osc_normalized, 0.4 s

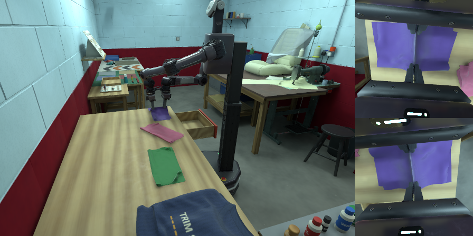R 444 30 864, 11 4 -99, 35 -94 0, 3. L 532 66 863, -9 -3 -100, -35 94 0, 2. Base. Camera 225 1534 1463, 7 -90 -42, -100 -7 0

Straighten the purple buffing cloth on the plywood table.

[0.002, 0.001, 0.063, -0.002, 0.013, -0.013, 0.90, -0.002, 0.002, 0.059, 0.000, 0.000, 0.000, 1.00, 0.000, 0.000, 0.000]
